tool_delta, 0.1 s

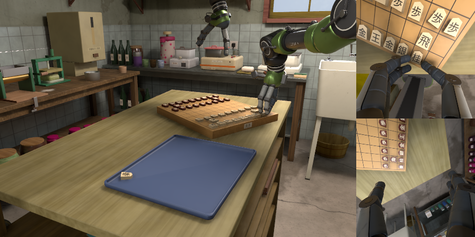R 147 100 1285, -21 96 16, -69 -26 67, 126, tips 0 -75 146, 12 74 147, -12 74 147. L 314 300 1003, -19 97 -12, 61 21 76, 20, tips 0 20 145, 12 -19 146, -12 -16 146. Base. Camera 349, 0 31 95, 100 1 0

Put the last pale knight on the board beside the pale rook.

R500500500500500500500 L502494486500500501508t500503500i500497500m500495500 B500500500
